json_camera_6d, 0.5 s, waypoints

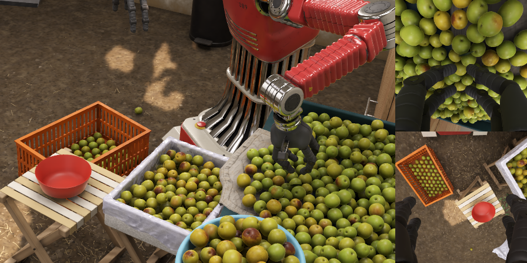R -193 -329 1817, -9 83 55, 43 53 -73, 126, tips 18 -74 147, 18 74 147, -18 74 147, -18 -74 147. L 244 78 1540, 27 66 70, -91 -7 41, 13, tips 18 14 147, 18 -14 147, -18 -14 147, -18 14 147. Camera 1502, 10 -83 -55
{"right": {"position": [-0.193, -0.329, 1.817], "rotation": [0.897, -0.171, 0.408, 0.432, 0.535, -0.726], "gripper": 0.126, "thumb": [0.018, -0.074, 0.147], "index": [0.018, 0.074, 0.147], "middle": [-0.018, 0.074, 0.147], "ring": [-0.018, -0.074, 0.147]}, "left": {"position": [0.244, 0.078, 1.540], "rotation": [-0.321, 0.744, -0.586, -0.909, -0.068, 0.412], "gripper": 0.013, "thumb": [0.018, 0.014, 0.147], "index": [0.018, -0.014, 0.147], "middle": [-0.018, -0.014, 0.147], "ring": [-0.018, 0.014, 0.147]}}

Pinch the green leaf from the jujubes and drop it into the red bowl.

{"right": {"position": [-0.193, -0.328, 1.817], "rotation": [0.897, -0.170, 0.408, 0.432, 0.535, -0.726], "gripper": 0.126, "thumb": [0.018, -0.074, 0.147], "index": [0.018, 0.074, 0.147], "middle": [-0.018, 0.074, 0.147], "ring": [-0.018, -0.074, 0.147]}, "left": {"position": [0.244, 0.091, 1.549], "rotation": [-0.091, 0.773, -0.628, -0.962, 0.096, 0.256], "gripper": 0.012, "thumb": [0.018, 0.014, 0.147], "index": [0.018, -0.015, 0.147], "middle": [-0.018, -0.015, 0.147], "ring": [-0.018, 0.015, 0.147]}}
